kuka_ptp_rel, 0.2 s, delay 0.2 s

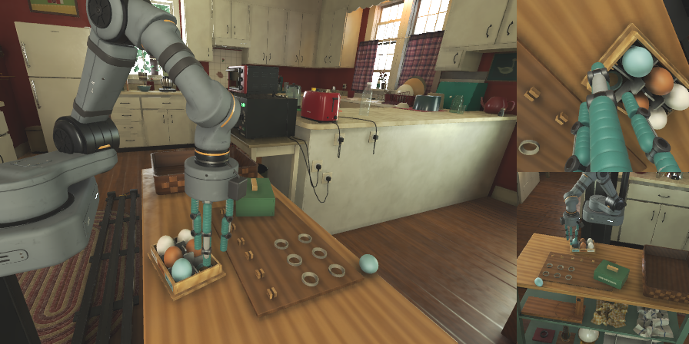R joints -49 96 27 110 -15 54 23, 383 -130 85, -5 3 -100, -99 -11 4, 49. Torso joints 654. Base. Camera 277 -580 434, 40 85 -35, 91 -42 4

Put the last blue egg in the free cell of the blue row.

PTP_REL {A1 -1.42, A2 -2.13, A3 4.80, A4 -8.46, A5 -1.13, A6 0.39, A7 9.80}
GRIP(58.4)
SET_torso({t1 2.3})
